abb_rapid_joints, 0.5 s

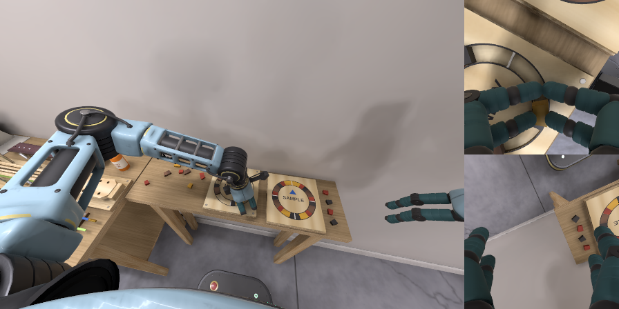R joints 107 103 -85 135 103 -108 -31, 294 -374 207, 0 0 -100, 42 91 0, 112, tips 19 -66 131, 19 66 131, -19 66 131, -19 -66 131. L joints 91 29 -107 117 -103 65 -63, 379 11 32, 9 -18 -98, -89 -45 0, 0, tips 19 8 108, 19 -7 108, -19 -13 110, -19 11 110. Torso joints 728. Base. Camera 130 11 546, 65 12 -75, 17 -98 0
T_ROB_R: MoveAbsJ [107.3,102.8,-85.0,134.8,103.2,-107.9,-31.2], vmax, fine, tool0;
T_ROB_R: g_MoveTo 111.7;
T_ROB_R: Set_thumb [18.6,-65.9,131.1];
T_ROB_R: Set_index [18.6,65.8,131.2];
T_ROB_R: Set_middle [-18.6,65.7,131.2];
T_ROB_R: Set_ring [-18.6,-65.7,131.2];
T_ROB_L: MoveAbsJ [90.6,28.8,-106.7,117.0,-102.8,64.8,-62.6], vmax, fine, tool0;
T_ROB_L: g_MoveTo 0.0;
T_ROB_L: Set_thumb [18.8,7.7,108.4];
T_ROB_L: Set_index [18.6,-6.8,108.2];
T_ROB_L: Set_middle [-18.6,-13.0,109.6];
T_ROB_L: Set_ring [-18.6,11.4,109.6];
Set_torso [727.7];
Set_base [0.0,0.0,0.0];

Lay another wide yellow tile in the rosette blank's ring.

T_ROB_R: MoveAbsJ [107.3,102.8,-85.0,134.8,103.2,-107.8,-31.3], vmax, fine, tool0;
T_ROB_R: Set_thumb [18.6,-65.8,131.2];
T_ROB_R: Set_index [18.6,65.7,131.2];
T_ROB_L: MoveAbsJ [90.3,28.5,-106.7,116.6,-102.9,64.5,-62.8], vmax, fine, tool0;
T_ROB_L: Set_thumb [18.7,6.6,107.8];
T_ROB_L: Set_index [18.6,-5.5,107.5];
T_ROB_L: Set_middle [-18.6,-8.9,107.1];
T_ROB_L: Set_ring [-18.6,7.8,106.9];
Set_base [-0.1,-0.1,0.0];
